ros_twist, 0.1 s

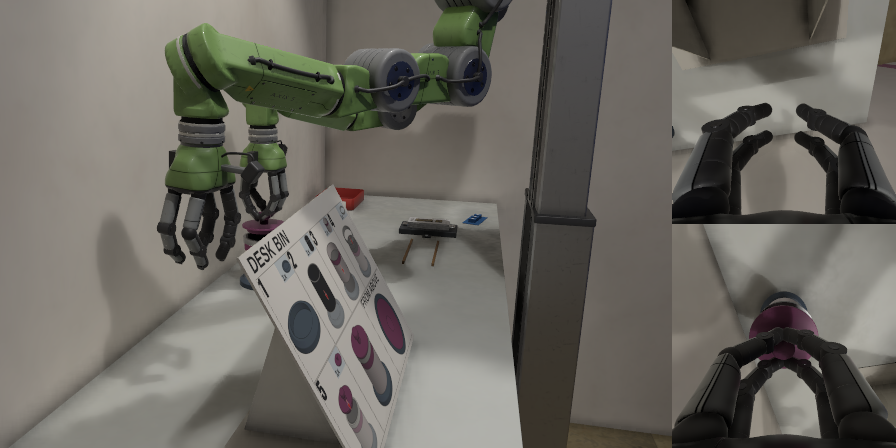R 485 157 156, 0 0 -100, -99 17 0, 0, tips 19 -6 146, 18 4 146, -18 5 146, -18 -5 147. L 416 610 211, 6 -1 -100, 21 98 1, 26, tips 19 21 146, 18 -21 147, -18 -21 147, -18 21 146. Base. Camera 61 1347 465, 21 -94 -26, -97 -22 2

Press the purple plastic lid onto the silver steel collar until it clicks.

right_twist: {linear: {x: -0.004, y: -0.003, z: -0.024}, angular: {x: 0.00, y: 0.00, z: 0.00}}
right_gripper: {position: 0.000}
right_thumb: {thumb_x: 0.000, thumb_y: 0.000, thumb_z: 0.000}
right_index: {index_x: 0.000, index_y: 0.000, index_z: 0.000}
right_middle: {middle_x: 0.000, middle_y: 0.000, middle_z: 0.000}
right_ring: {ring_x: 0.000, ring_y: 0.000, ring_z: 0.000}
left_twist: {linear: {x: 0.000, y: 0.000, z: 0.000}, angular: {x: 0.00, y: 0.00, z: 0.00}}
left_gripper: {position: 0.026}
left_thumb: {thumb_x: 0.000, thumb_y: 0.000, thumb_z: 0.000}
left_index: {index_x: 0.000, index_y: 0.000, index_z: 0.000}
left_middle: {middle_x: 0.000, middle_y: 0.000, middle_z: 0.000}
left_ring: {ring_x: 0.000, ring_y: 0.000, ring_z: 0.000}
cmd_vel: {linear: {x: 0.000, y: 0.000}, angular: {z: 0.00}}
